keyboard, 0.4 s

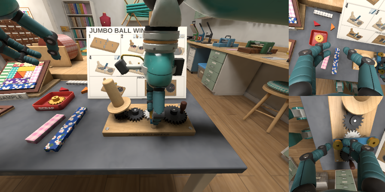R 27 176 200, 0 100 1, 0 -1 100, 28, tips 0 -23 145, 12 22 147, -12 22 147. L -244 50 265, -1 81 58, 99 -7 10, 31, tips 0 25 146, 12 -24 147, -12 -23 146. Base. Head 0 32. Camera 251, 0 53 85, 100 0 0

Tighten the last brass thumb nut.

R> d1 f1 q51 x1
